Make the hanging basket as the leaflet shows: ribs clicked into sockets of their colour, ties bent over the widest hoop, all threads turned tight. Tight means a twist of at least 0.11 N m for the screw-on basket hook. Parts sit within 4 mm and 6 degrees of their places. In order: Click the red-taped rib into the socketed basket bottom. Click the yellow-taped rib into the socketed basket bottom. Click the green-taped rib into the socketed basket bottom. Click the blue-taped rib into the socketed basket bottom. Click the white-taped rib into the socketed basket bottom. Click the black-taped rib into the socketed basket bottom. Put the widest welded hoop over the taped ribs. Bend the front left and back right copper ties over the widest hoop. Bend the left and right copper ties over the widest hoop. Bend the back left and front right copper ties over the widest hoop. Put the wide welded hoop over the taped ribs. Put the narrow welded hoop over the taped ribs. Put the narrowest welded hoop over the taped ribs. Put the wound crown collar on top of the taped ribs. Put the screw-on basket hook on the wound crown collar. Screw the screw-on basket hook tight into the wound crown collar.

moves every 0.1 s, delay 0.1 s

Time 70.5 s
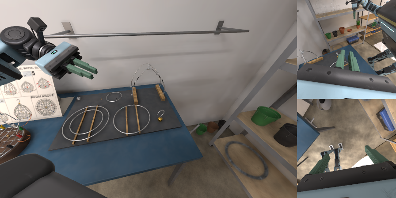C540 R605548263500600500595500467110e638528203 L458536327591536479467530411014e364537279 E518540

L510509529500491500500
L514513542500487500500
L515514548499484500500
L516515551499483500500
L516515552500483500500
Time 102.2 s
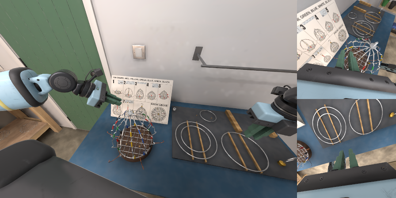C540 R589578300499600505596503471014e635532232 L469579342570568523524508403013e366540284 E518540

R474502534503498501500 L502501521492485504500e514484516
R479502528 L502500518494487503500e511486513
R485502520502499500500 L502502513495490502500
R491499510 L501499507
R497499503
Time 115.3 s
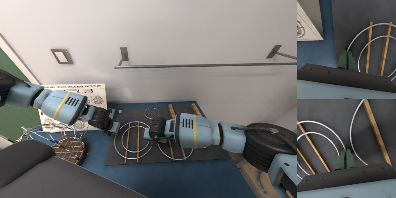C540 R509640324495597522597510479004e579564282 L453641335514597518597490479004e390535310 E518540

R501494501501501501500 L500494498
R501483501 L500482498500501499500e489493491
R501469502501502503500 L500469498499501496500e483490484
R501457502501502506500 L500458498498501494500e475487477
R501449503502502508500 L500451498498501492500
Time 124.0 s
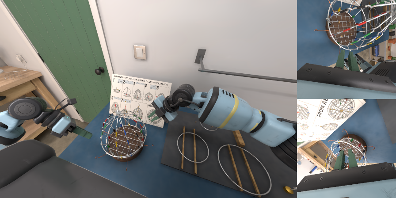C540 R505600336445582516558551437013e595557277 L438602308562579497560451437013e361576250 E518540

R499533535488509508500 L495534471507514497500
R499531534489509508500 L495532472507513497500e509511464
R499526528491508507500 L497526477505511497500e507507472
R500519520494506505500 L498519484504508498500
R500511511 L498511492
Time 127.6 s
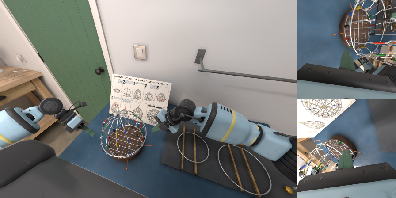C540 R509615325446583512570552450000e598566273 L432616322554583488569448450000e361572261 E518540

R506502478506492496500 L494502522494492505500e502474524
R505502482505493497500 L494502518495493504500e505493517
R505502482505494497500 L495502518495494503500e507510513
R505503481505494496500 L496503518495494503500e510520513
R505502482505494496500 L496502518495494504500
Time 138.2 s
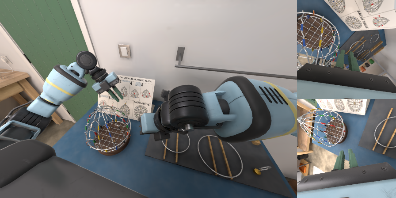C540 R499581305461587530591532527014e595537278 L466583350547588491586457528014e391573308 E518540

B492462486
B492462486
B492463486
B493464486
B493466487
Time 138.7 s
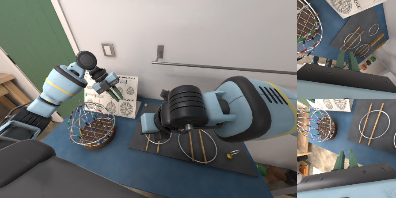C540 R499581305461587530591532527014e594537278 L466583350547588491586457528014e391573308 E518540

B494468488
B494471489
B495474490
B496478492
B497483494
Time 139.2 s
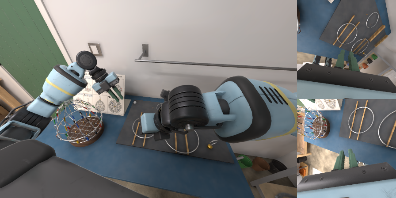C540 R499581305461587530591532527014e595537278 L466583350547588491586457528014e392573308 E518540

B497488496
B498493497
hold
hold
R501502502 L501502501
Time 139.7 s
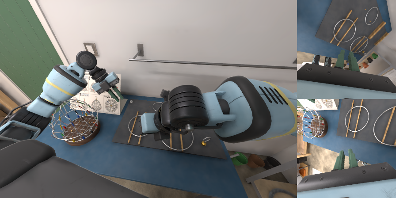C540 R499581305461587530591532527014e596537277 L466583350547588491586457528014e393573307 E518540

R511508505499501499500 L508507498501501502500
R523515509499502498500 L516514494503501504500
R534521514498503497500 L524520492505501505500
R539525517498503496500 L528525491506502506500
R541527517497503496500 L530527491506502507500
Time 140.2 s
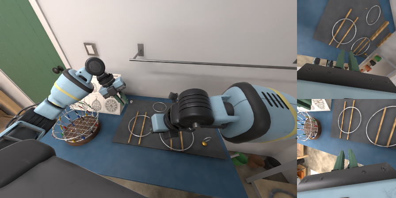C540 R510588309465589529593529523014e602540274 L473590347542591495589461524014e396575308 E518540

R541528518497503496500 L530527490506502507500
R541528518498503495500 L531527490506502507500
R541527518498503495500 L531527490506503507500
R541527517498503496500 L531527490506503507500
R542527517497503496500 L530527490506502506500
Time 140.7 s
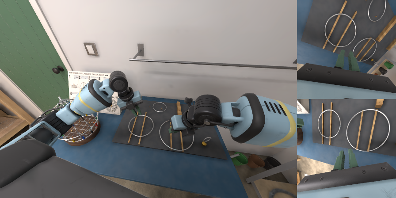C540 R532603319473593526596523517014e612547266 L490604342529596504594471516014e408582311 E518540

R542527518497504496500 L530526490506502506500
R541527518498504496500 L531526490506502507500
R541528518498503495500e505506494 L531527490506502507500
R542528517498503495500 L530527490506502507500
R540526517498503496500 L529525491506502506500
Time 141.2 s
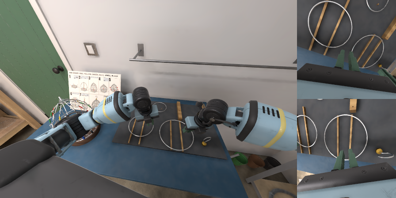C540 R554618328482596523598516510014e617553262 L506619336518598513598481510014e423588313 E518540

R538525516498503496500 L527523491505502506500
R531520514498503496500 L522518493504502505500
R523515510499502497500 L516513495504502504500
R512509505 L508507498
hold
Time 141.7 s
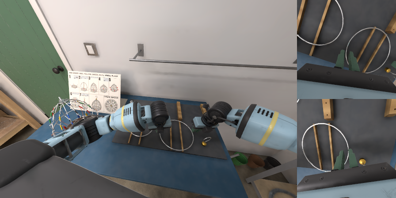C540 R571629335488597520599511505014e617557261 L518629333509597521599490505014e438591312 E518540

hold
R500499500
hold
hold
hold
R499507504 L501510500
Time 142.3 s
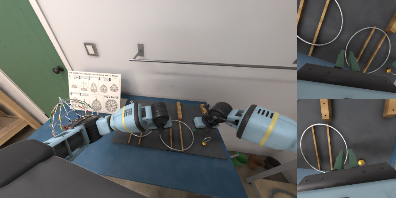C540 R571629335489597520599511505014e617557261 L518629333509597521599490505014e438592312 E518540

R499515507 L502519501
R499519506 L503523502
R499517505 L502521503
R498515504 L502519503
R498513503 L501516503e500502499
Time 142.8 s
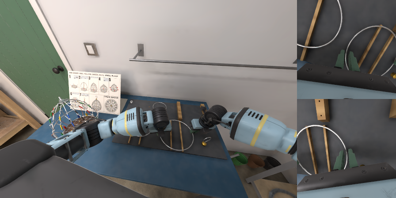C540 R571637338489597520599511505014e614561263 L519639334509597521599490505014e439595310 E518540

R499508502 L501509502
hold
hold
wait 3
R500500500500500500486 L500500500500500500486
hold
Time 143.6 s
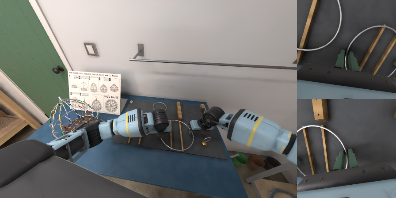C540 R570639339489597520599511505014e613563263 L519642334509597521599490505014e439595310 E518540

hold
hold
hold
hold
hold
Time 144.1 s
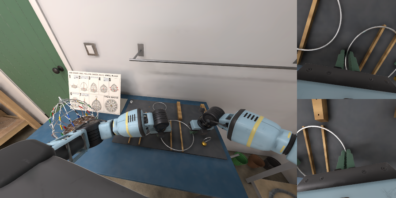C540 R570639339489597520599511505004e613563263 L519642334509597521599490505010e439595310 E518540

hold
R500494499 L499494501
R500482500 L499482500500499499500
R501468500500500502500 L500468501500498497500
R501457500499501505500 L500457501500498496500
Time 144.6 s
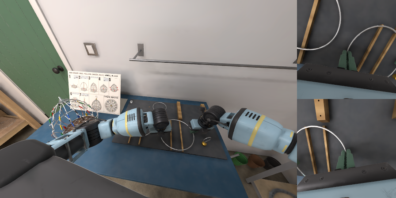C540 R570636339489597520599511505004e613561263 L519638334510597521599489504004e438594310 E518540

R501450500499501506500 L500450501500499495500
R500447500499500506500e509475495 L499447500500499494500e497482512
R500446500500500506500 L499446500500498494500e499480512
R500445501500501506500 L499444501500498494500e498473514
R501445501499501506500 L500444501500499494500e495461518
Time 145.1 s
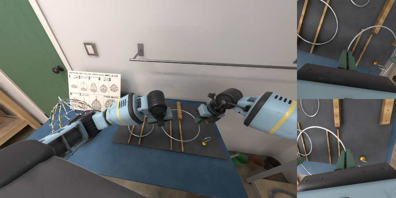C540 R570610338479596520598520506004e618550260 L519612334520596522598479504004e437586315 E518540

R501445501499500506500 L500444500500499494500e493456518
R501445501499500506500 L499445500500499494500e493455515
R501444501499501506500 L499444500500499494500e496461511
R498447500500503506500 L495446502500500494500e492463508
R492450500500506505500 L489450506500503495500e484465505
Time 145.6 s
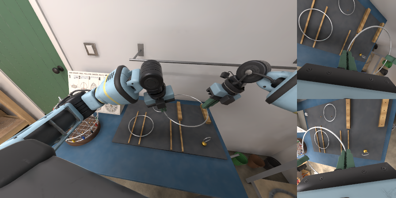C540 R569580339468593519595532506004e620539259 L520583334530593522595468504004e434565324 E518540

R485461500500508504500 L481461511500506496500e479475502
R480478499500510502500 L476479515500508498500e477490498
R483494499500509501500 L480493513500506499500
L489497507500502500500
R500501500
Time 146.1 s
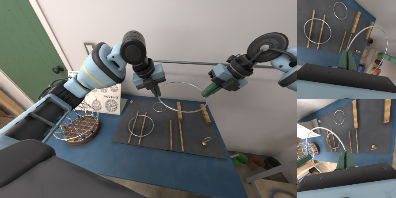C540 R561564338465591524593538495004e618532259 L512567339539590518592462493004e425556324 E518540

R503501501 L499501501500499501500
hold
hold
B500501501
B500504504
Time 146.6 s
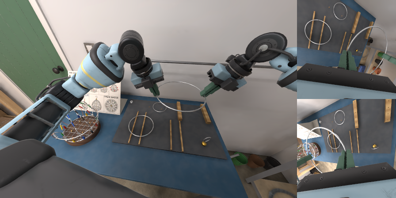C540 R561564338464590524592538494004e618532260 L511567340539590518592462492004e424556324 E518540

B500508508
R501501501 B500512513
B499517518
B499521522
B499525525
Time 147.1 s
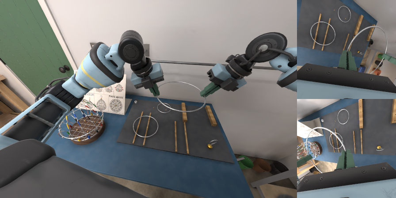C540 R560564338464590524592538494004e617532260 L511567340539590518592462492004e423556324 E518540

B499528528
B499531532
B499534535
B499536537
B498537538
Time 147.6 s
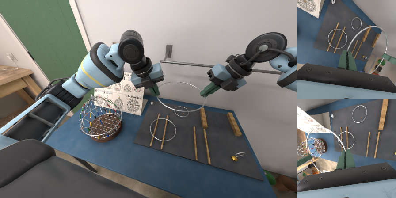C540 R560564338464590524592538494004e617532260 L511567340539590517592462492004e423556324 E518540

B498538539
B498538539
B498538539
B498538539
B499537538
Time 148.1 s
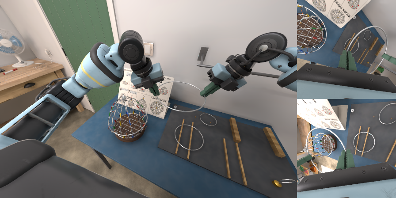C540 R561564338464590524592538494004e615532262 L511567340539590517592462492004e420556324 E518540

B499535536
B499532534
B499530531
B499527528
B499524525
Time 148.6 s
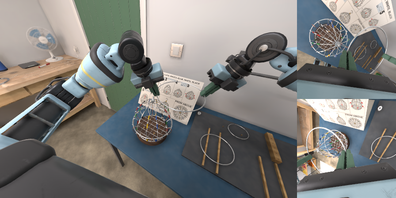C540 R561564338464590524592538494004e618532260 L511567340539590517592462492004e424556324 E518540

B499520521
L500500500 B499517517
B500513512
B500508508
hold
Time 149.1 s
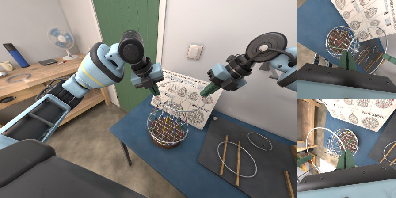C540 R561564338464590524592538494004e618532260 L511567340539590517592462492004e424556324 E518540

hold
hold
hold
hold
R490508499500503500500 L490508505500503500500
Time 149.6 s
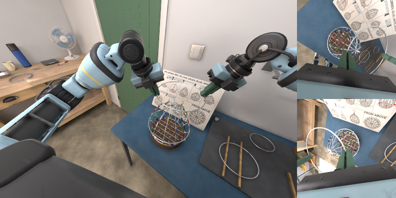C540 R561564338464590524592538494004e618532260 L511566340539590518592462492004e424556324 E518540

R483518498500505499500 L484518508500505501500
R486534498500504499500 L487534506500504501500
R494545499 L495545503
R500551499 L500551501
R501548499 L501548501
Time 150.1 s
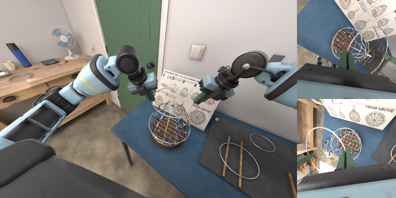C540 R556577337466591526592537489004e618537260 L506580342539591515592463486004e417563321 E518540

R499540499e501515500 L500539501
R499529499 L499529500
R499515499 L500515500
R500506499
hold
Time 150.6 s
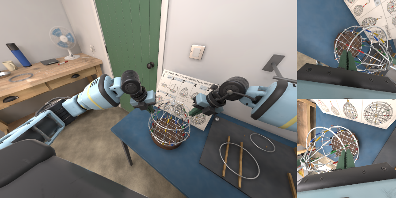C540 R556595337466591526592537489004e619545260 L506598342539591515592463486004e414572318 E518540

hold
L500500501
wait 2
R499509499499500500500 L500509499
R499518498498500501500 L499518499499498501500
R499522498 L499522499
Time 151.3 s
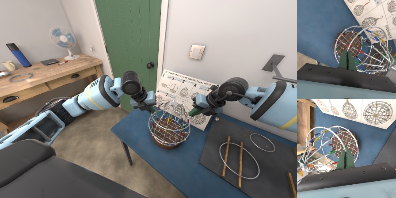C540 R556596337466591526592537489004e619546260 L506599342539591515592463486004e414573318 E518540

R499520499 L500519500e497505497
R499516499 L500515500500499500500
R499511499 L500510501
R500506499 L500506501
hold
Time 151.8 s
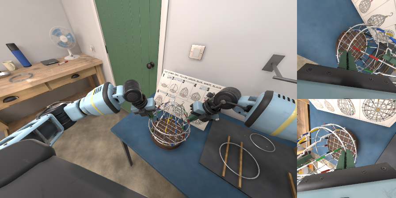C540 R556606337465591524592538488004e618551260 L506608341538591514592464487004e413576316 E518540

hold
hold
R500501499499500500510 L500500500500499500510
hold
hold
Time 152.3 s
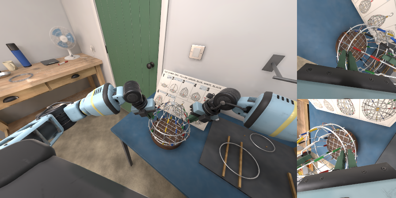C540 R556607337466591524592538488014e619551260 L506609342538591515592463487013e412576316 E518540

hold
R503493499 L498494499
R507481496 L494484497
R509471488 L491473492499501500500
R508467477499502499500 L491467483499502501500
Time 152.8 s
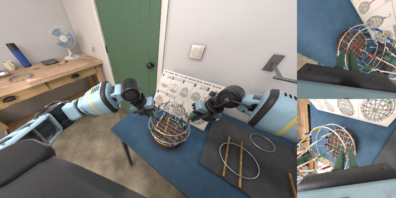C540 R557601335465591524592538488014e620549259 L504604341538591515592463487014e411575316 E518540

R505470467497503498500 L496469475499504503500
R501475461497504498500e515481479 L503474468499505504500
R499482462497504499500 L506480468498506503500
R498487469497503499500 L505485473498505503500
R498492480497502499500 L503492483499503502500
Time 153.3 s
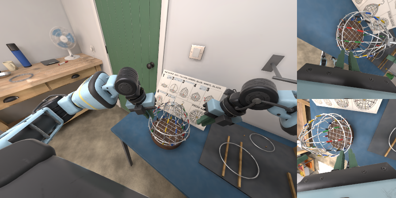C540 R559588318469592523592535481014e627541249 L504590327535593510592467481014e413569319 E518540

R499496492 L502496493
hold
hold
hold
B500498500
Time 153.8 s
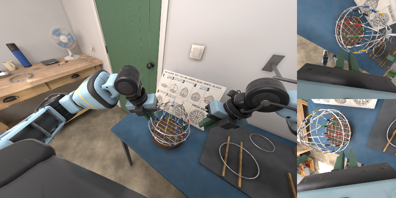C540 R558587314470593521592534479014e629539247 L505589324534594509592468479014e415568320 E518540

B500495501
B500490502
B500484502
B500479503
B499475504
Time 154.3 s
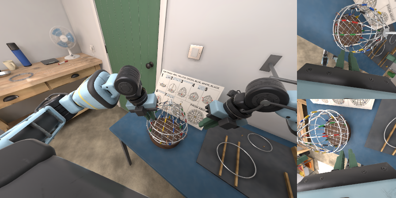C540 R559587314470593521592534479014e628539247 L505589324534594509592468479014e415568320 E518540

B499471505
B500468505
B500466506
B500464506
B499463506
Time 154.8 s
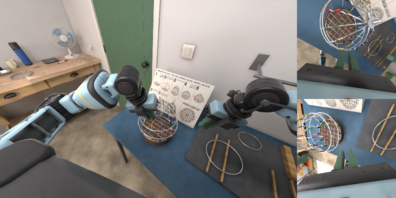C540 R558587314470593521592534479014e627539247 L505589324534594509592468479014e414568321 E518540

B499463506
B500464506
B500465506
B500468505
B499472505
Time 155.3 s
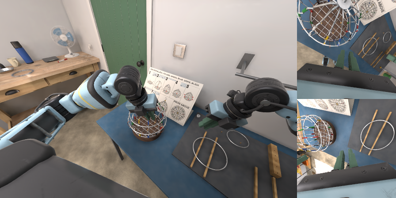C540 R558587314470593521592534479014e627539247 L505589324534594509592468479014e414568320 E518540

B499475504
L498500500 B500479503
B500484503
B500490502
B500495501
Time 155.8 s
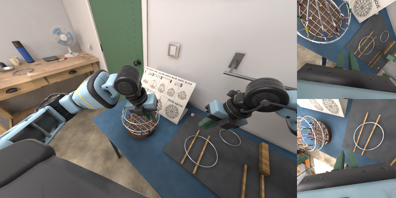C540 R558587314470593521592534479014e628539247 L504589324534594509593468479014e414568320 E518540

hold
hold
hold
hold
R508510496499502499500 L513510499499502501500
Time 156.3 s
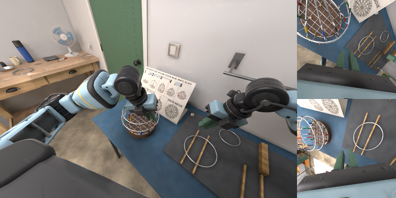C540 R558587314470593521592534479014e629539247 L505589324534594509592468479014e415568320 E518540

R517522493497504498500 L525521499499505503500
R525532490496505498500 L536531499498507505500
R530536489495506498500 L542534500498508505500
R531538488495506497500 L544536499498509505500
R530538487495507497500 L543536499498509505500
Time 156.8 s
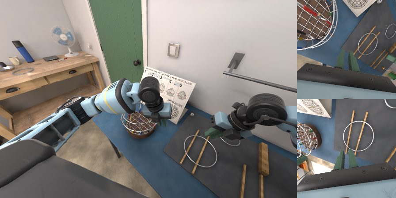C540 R569601310475595517591529470014e632544242 L521602323528596502592474470014e430573321 E518540

R530539487495507497500e507510485 L543536499498508505500
R531539487495507497500 L543536499498508505500
R530537488495506497500 L543536499498508504500
R528535489496506497500 L541534499498508504500
R523529490496505497500 L534529499498507504500
